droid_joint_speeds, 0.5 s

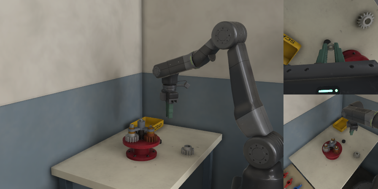R joints 22 29 79 0 72 -60, 491 -243 946, 0 0 -100, -62 79 0, 16. Torso joints 349. Base. Camera 103 1085 1347, 36 -91 -21, -93 -37 -1

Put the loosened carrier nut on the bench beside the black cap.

[0.04, 0.29, 0.22, 0.01, -0.51, 1.30, 1.00, 0.000, 0.000, 0.000, 0.000]
